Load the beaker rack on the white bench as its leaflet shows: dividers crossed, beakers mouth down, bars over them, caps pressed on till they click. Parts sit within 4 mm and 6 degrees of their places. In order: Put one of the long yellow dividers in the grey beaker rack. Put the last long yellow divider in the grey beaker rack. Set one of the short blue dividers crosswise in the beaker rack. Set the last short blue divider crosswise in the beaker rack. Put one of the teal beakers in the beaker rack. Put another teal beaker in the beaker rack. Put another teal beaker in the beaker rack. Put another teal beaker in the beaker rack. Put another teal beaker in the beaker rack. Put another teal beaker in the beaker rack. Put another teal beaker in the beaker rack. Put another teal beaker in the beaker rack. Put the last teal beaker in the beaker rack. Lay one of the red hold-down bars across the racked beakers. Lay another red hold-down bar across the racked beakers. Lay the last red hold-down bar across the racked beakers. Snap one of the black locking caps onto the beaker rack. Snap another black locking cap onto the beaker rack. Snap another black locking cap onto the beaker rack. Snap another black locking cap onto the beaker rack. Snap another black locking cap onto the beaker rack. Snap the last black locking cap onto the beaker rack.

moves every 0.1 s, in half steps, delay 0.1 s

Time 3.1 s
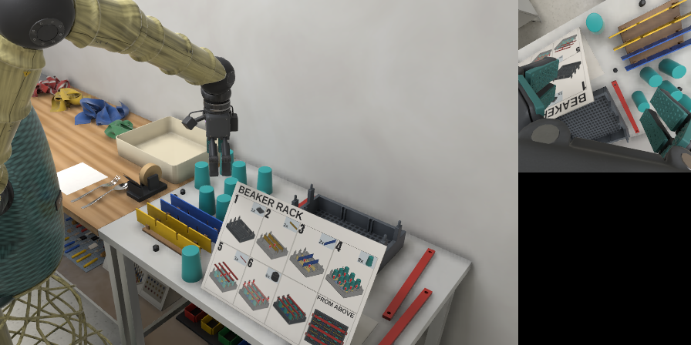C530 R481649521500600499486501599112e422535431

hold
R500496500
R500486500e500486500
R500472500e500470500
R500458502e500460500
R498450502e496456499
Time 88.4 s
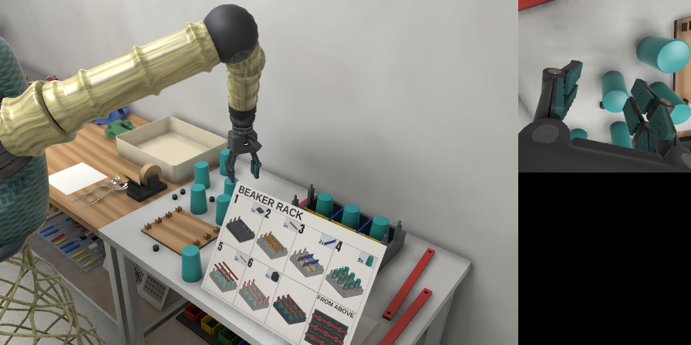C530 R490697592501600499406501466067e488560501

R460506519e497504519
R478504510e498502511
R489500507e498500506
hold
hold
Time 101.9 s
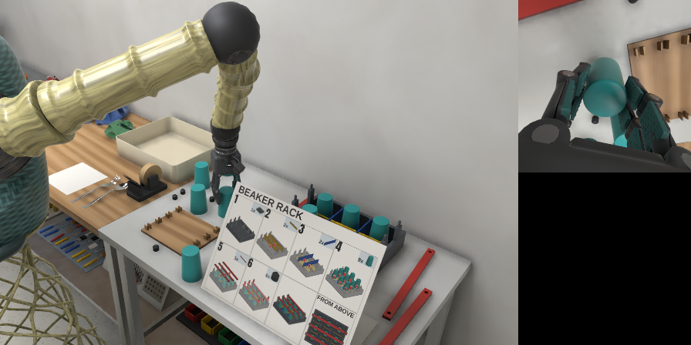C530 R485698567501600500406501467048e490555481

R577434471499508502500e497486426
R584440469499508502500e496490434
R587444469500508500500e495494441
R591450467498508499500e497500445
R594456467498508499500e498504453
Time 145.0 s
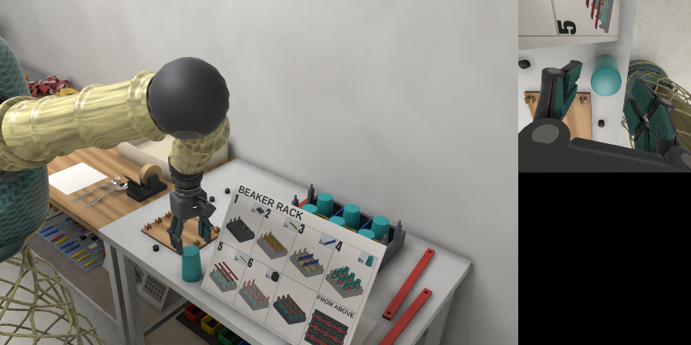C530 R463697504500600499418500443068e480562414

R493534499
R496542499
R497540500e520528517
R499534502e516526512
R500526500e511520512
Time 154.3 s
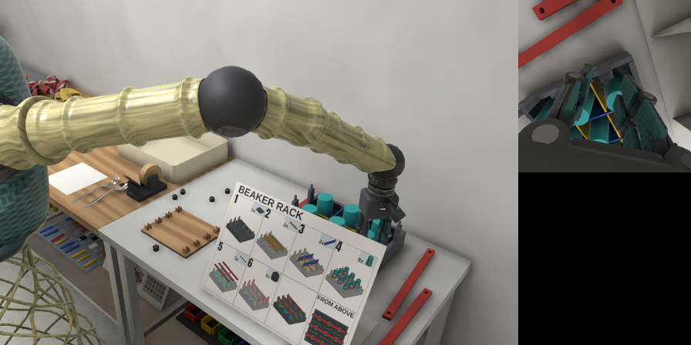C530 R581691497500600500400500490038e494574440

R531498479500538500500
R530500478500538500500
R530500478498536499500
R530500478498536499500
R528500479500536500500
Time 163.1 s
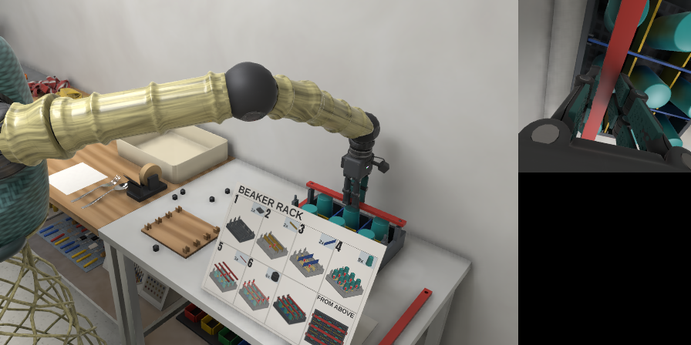C530 R578697555500600499437500423021e500585481

hold
hold
hold
hold
R499500502500500500516
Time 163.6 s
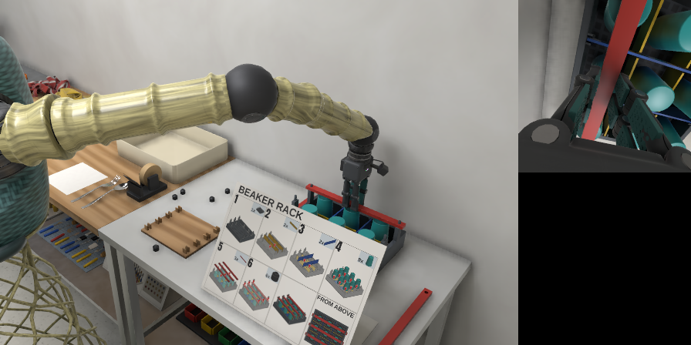C530 R577698555500600499437500423021e500585481

hold
hold
hold
hold
hold
R497480500
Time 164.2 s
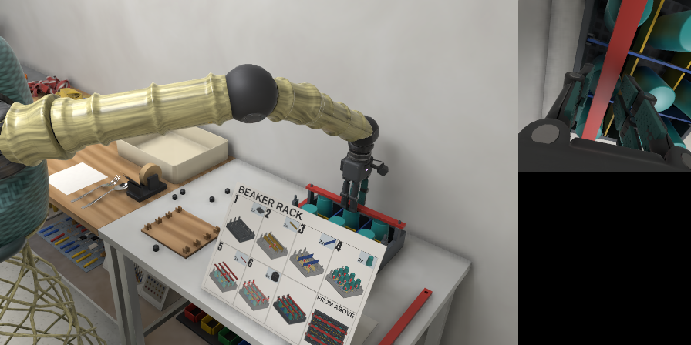C530 R577698555500600499437500423037e500586481

R494460500500504500490
R483452501500512500500
R470458501498520499500
R457468500498528499500
R452478501498534499500e489456485
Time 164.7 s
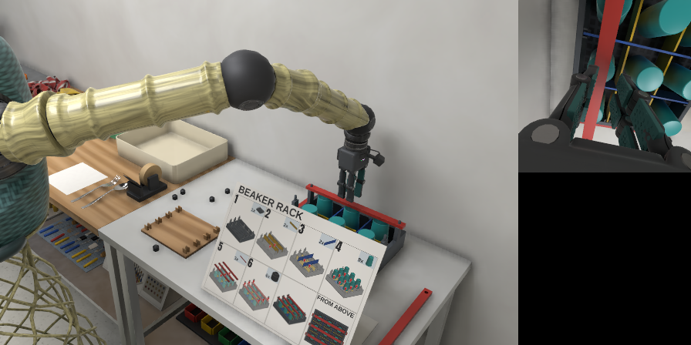C530 R572688555501600499426500433027e497575478

R451484502498536499500e489462488
R451490502498536499500
R451494502498536499500
R451494502500536500500
R449496504500536500500
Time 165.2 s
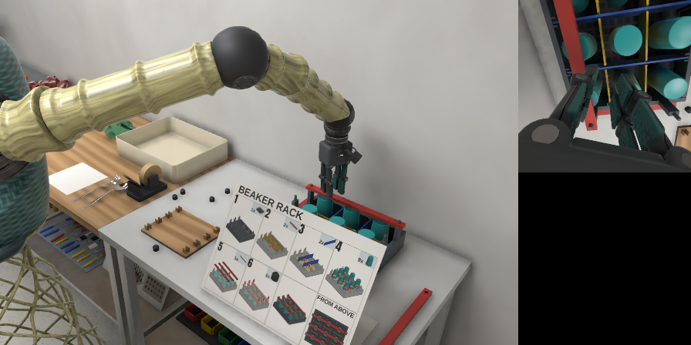C530 R558686556503600498408502462027e494564476

R449498501498536499500
R451500502498536499500
R452500504498536499500
R451502502498536499500e485470511
R449504501500536497500
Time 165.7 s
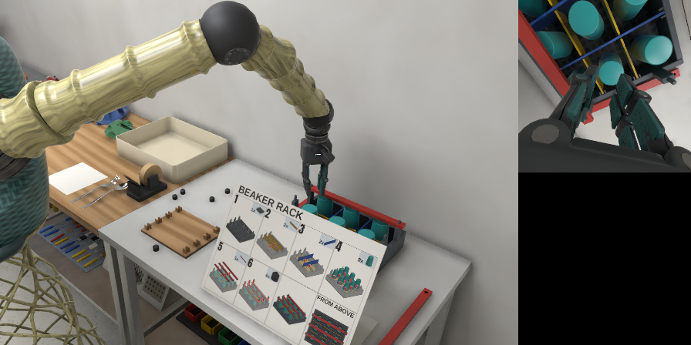C530 R545686556504600496400504496027e489554480

R449504501500536497500
R451504502501536498500
R451506502501536498500
R451506502500536497500
R451508502500536497500
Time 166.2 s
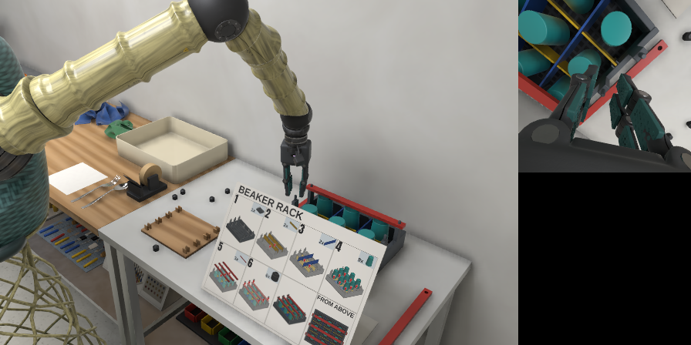C530 R532688556506600495405507530027e483544487

R451508502500536497500e479472534
R452510501500534497500e479476534
R455510501500532497500
R462508502501528498500
R469508502500522500500
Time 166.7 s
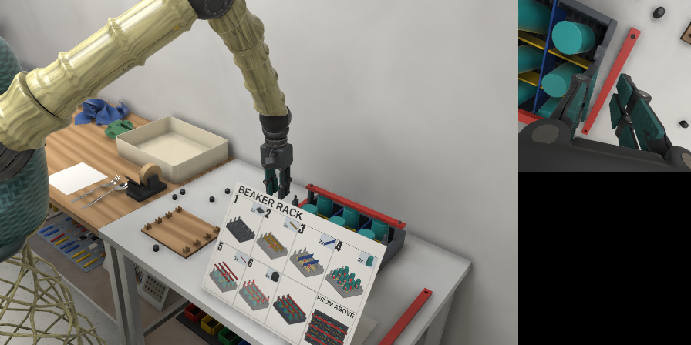C530 R519691556507600494419509558027e477537497

R477508502500514500500
R487506500500508500500
R496502499500504500500
hold
hold
hold
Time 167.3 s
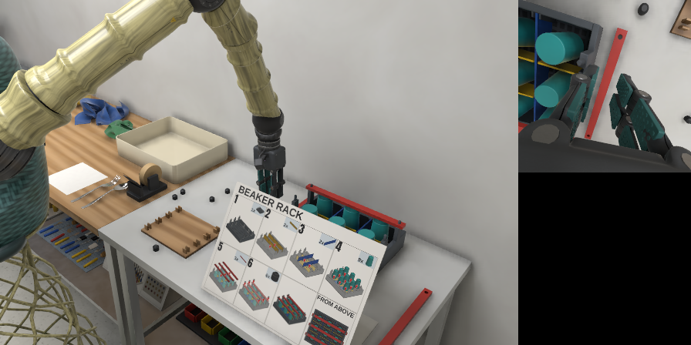C530 R516692556507600494424509564027e475536501

hold
R500502500
hold
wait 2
R491504516
R483510533
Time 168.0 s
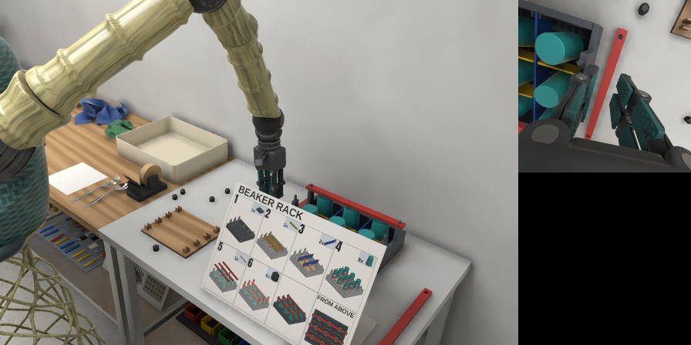C530 R516693558507600494424509564027e475536502

R481518550
R486526562
R500538561
R518546550e520554538
R542554531e530564520
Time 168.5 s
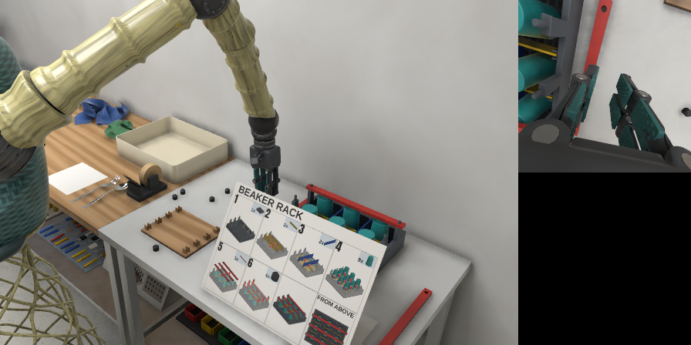C530 R515701572507600493424510564027e476545515

R558560515e535570512
R558560503e534568503
R549554495e528558498
R532548493e519546503
R518540494e512534505
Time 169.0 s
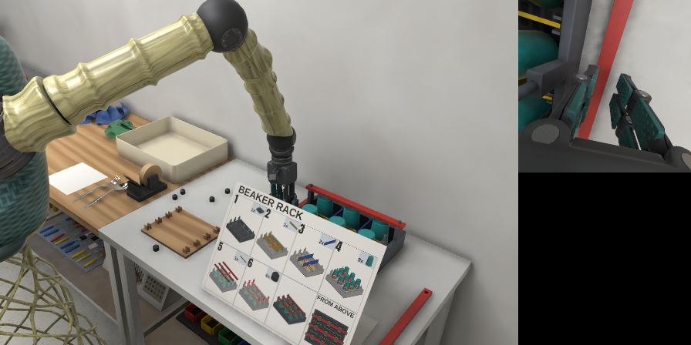C530 R528717573506600493424509564027e485563516

R505530497e508524507
R501524498
R500516500
R500510500
hold
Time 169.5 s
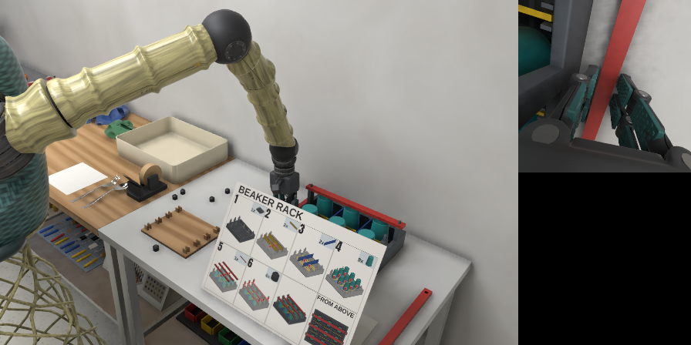C530 R529723573507600494424509564027e486567518

R497500500
R497500500500500500472
hold
R500500500
hold
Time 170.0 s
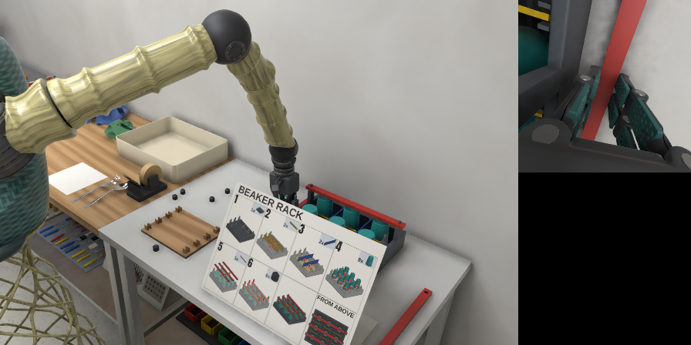C530 R529723573507600494424509564021e486567518

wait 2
R500482500
R500460500
R500432500500498500500
R501412498500496500500
R504400495500494500500e487438457
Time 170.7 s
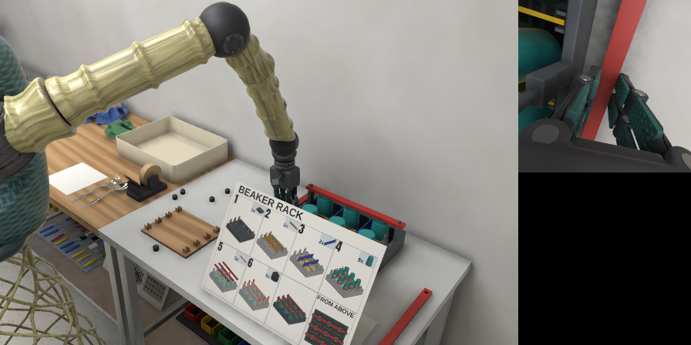C530 R529712573507600494423509563021e483557514

R507398492499490502500e489442448
R510398488499486502500e490446441
R516400485499480502500
R521408479500472503500
R524422475500468503500
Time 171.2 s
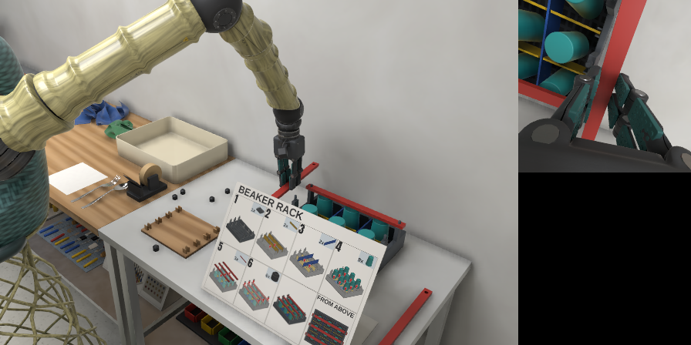C530 R532685570507600495415509551021e481543497

R526442472500466503500
R528458474499464502500
R528472474499464502500
R528480474500466500500
R526488475502466501500e517518449
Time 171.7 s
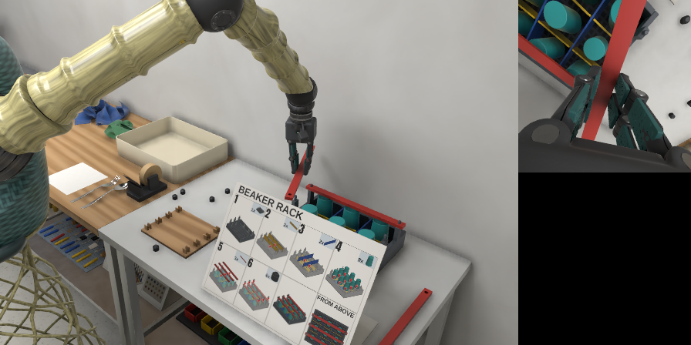C530 R540672562506600497402507521021e483542482

R525496474502466501500e518522452
R526504472500464500500e515524458
R526508472500464500500
R525510474500466500500
R525514474501466498500
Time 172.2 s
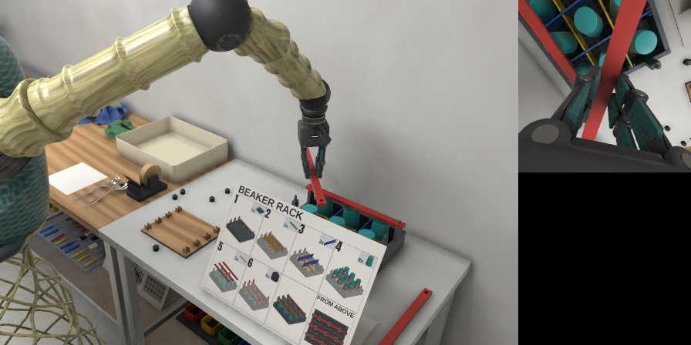C530 R547673555506600499401506487021e488549471

R526516475501466498500
R528520474500466500500
R526524472500464500500
R525526474501464498500
R525528474501466498500
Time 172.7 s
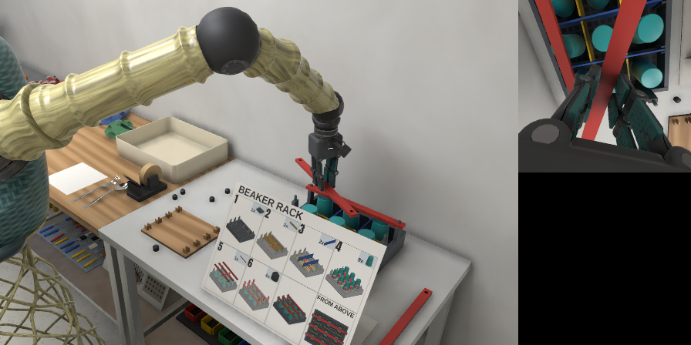C530 R555679548505600502411506455021e491558463

R525530474501466498500e516544469
R525530474501466498500e513540469
R522532474501468498500e511536478
R520528480501474498500
R515522486501480498500
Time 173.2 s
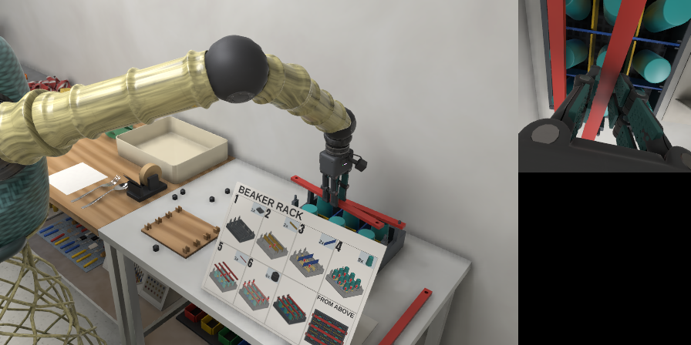C530 R561688540505600504429506430021e495568456

R509512489500486497500
R504508493498492499500
R501502498500496500500
hold
hold
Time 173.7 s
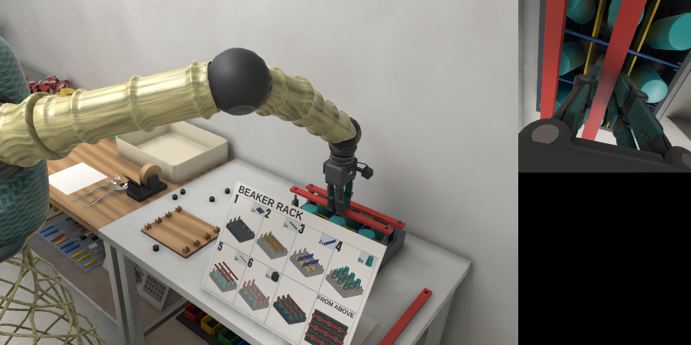C530 R564691538505600505437507423021e495570455

hold
hold
hold
R499496502
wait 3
R497506500
R497512500
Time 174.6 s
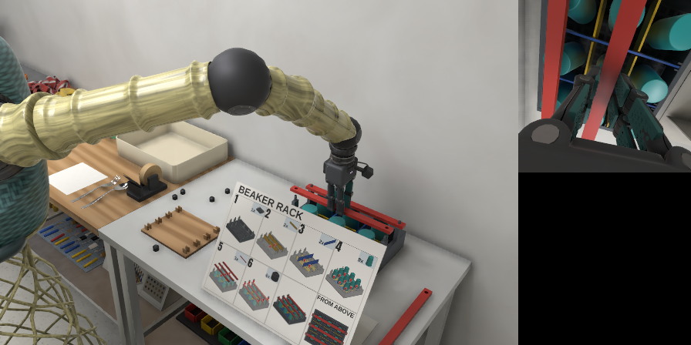C530 R564690538505600505436507423021e495570455

R499512502
R499510502
R499512502
R498512499
R498514499
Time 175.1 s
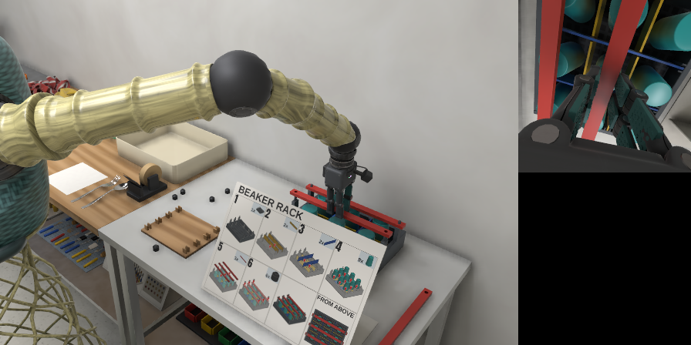C530 R564694539505600505436507423021e496572457

R497516500
R499516502
R499512502
R499506502
hold
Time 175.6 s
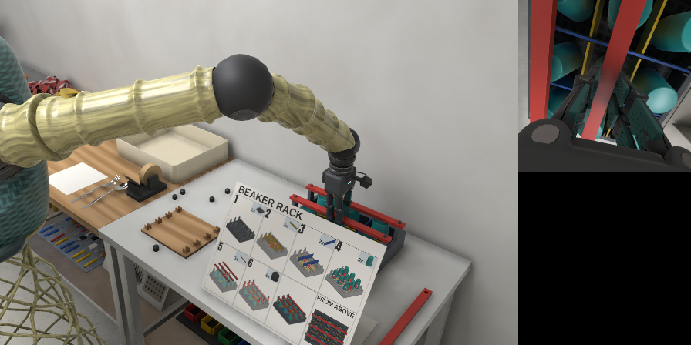C530 R564698538505600505436507423021e497574458

hold
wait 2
R499500502500500500516
hold
hold
R498498499
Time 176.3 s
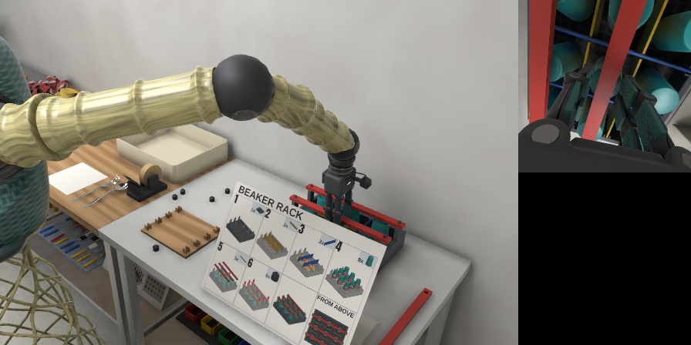C530 R563698539505600505437507423038e497574458

hold
hold
hold
R500480500
R503460497500502500500e496488486
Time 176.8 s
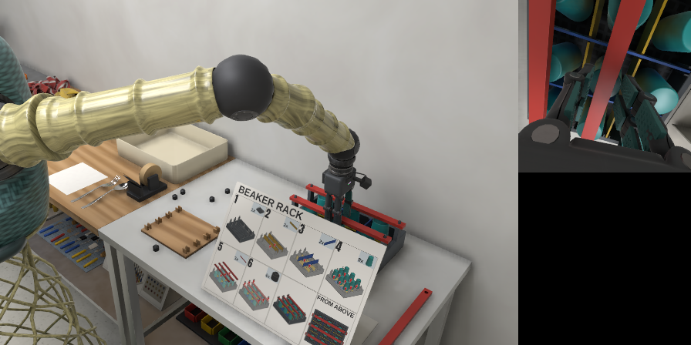C530 R564697538505600505437507423038e496573457

R509454487500512503500
R518462473500522503500
R528474464500530503500
R535482456500534503500
R538488453500536503500
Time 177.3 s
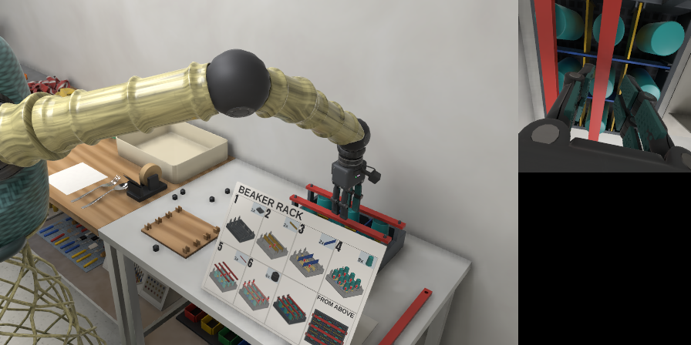C530 R570688530504600504421506439038e495570452

R535494453499536502500
R535498453499536502500e502508491
R535500456500538503500e502512489
R535504453500538503500e502510494
R535504453499536502500e503510497
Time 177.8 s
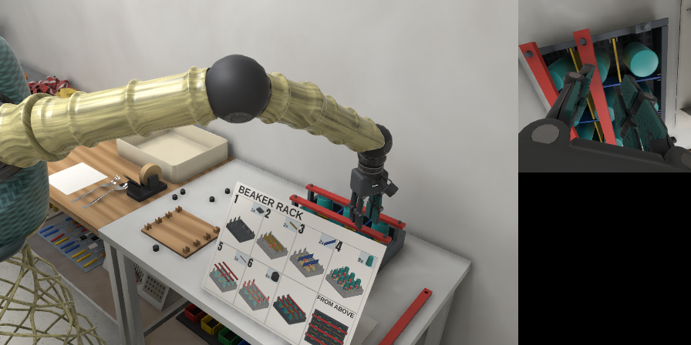C530 R580688517503600503405504470038e495572450

R535506453499536502500e504514498
R535506456499536502500e504514501
R535508453499536502500e506516502
R535512453499536502500e506518502
R535514453499536502500e506522502
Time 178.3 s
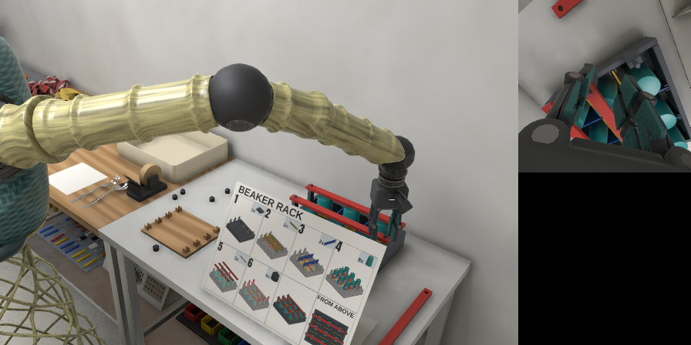C530 R590690504502600502400502504038e496576449

R535512453499536502500e506522505
R535514453497538500500e508526507
R535514456497538500500
R535520453499536502500
R535522453500536500500
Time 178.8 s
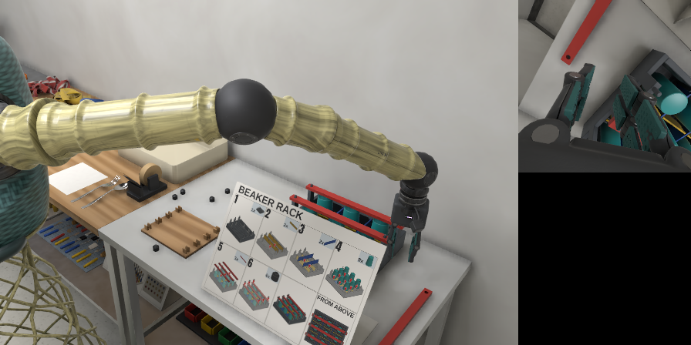C530 R600695491500600500408500539038e499584452

R533526455498536499500
R532526459497534500500
R527528465497528500500
R519530474498522499500
R512524484498514499500
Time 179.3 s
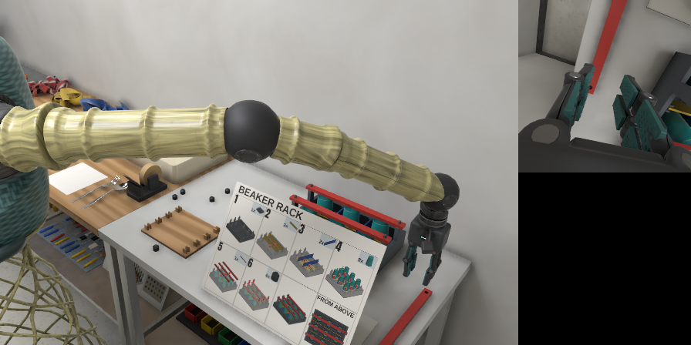C530 R608703481500600499423500563038e501596456

R505516491
R501508498
hold
hold
hold
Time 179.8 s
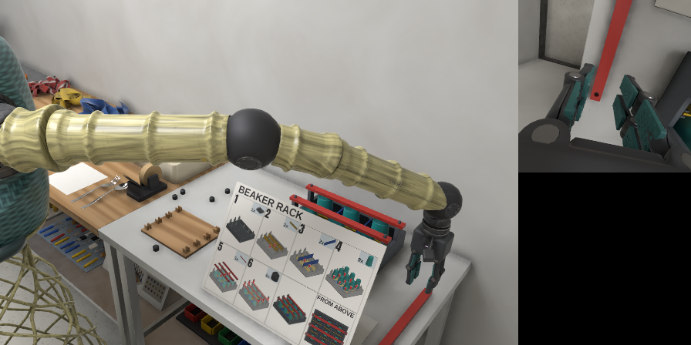C530 R609705480500600498424501565038e501599457

R498514499
R500532497
R501546498
R503550500
R500546500500498500500
